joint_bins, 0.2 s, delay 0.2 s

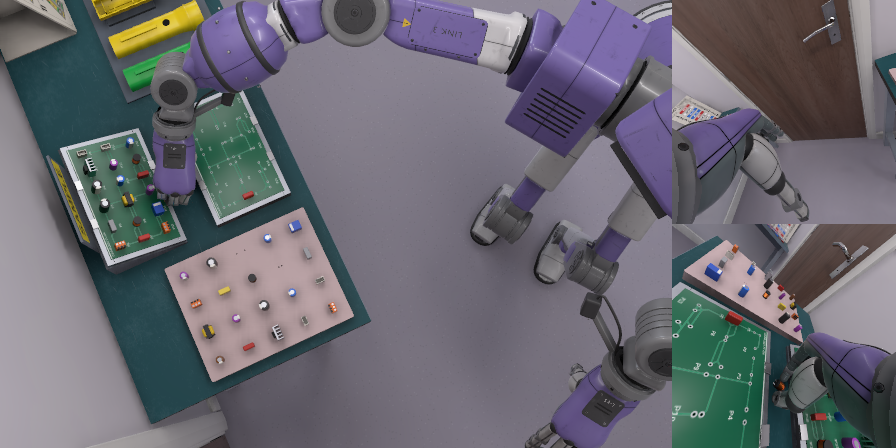R joints -39 103 42 46 159 -53 -96, 489 -639 796, 15 -15 -98, 83 55 4, 9, tips 15 30 124, 15 63 126, 6 44 74, -10 40 66. L joints 140 28 -78 113 73 -98 82, 502 20 1020, 0 0 -100, -100 0 0, 96, tips 15 12 123, 21 -106 124, 4 -106 125, -13 -107 122. Torso joints 300. Base. Camera 638 -261 2048, -18 -9 -98, -53 85 2

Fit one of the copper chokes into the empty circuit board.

129 128 128 129 127 128 129 1 128 129 128 128 125 128 128 128 128 128 128 128 128 128 128 128 128 128 128 255 128 128 128 128 128 128 128 128 128 128 128 128 128 128 128 128
